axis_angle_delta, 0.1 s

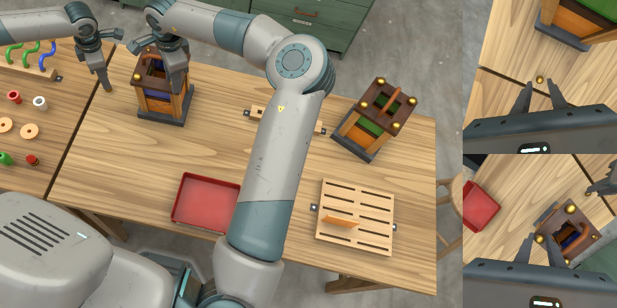R 616 24 210, 0 0 -100, 79 61 0, 34. L 668 278 59, 0 0 -100, -84 -55 0, 40. Base. Camera 74 -196 1053, 41 2 -91, 22 -97 8

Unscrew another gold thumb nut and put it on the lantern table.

right position: 0.1 -0.1 0.1; rotation: 0.00 0.00 -1.00 27.0
left position: 0.0 0.0 0.0
base: 0.0 0.0 0.0
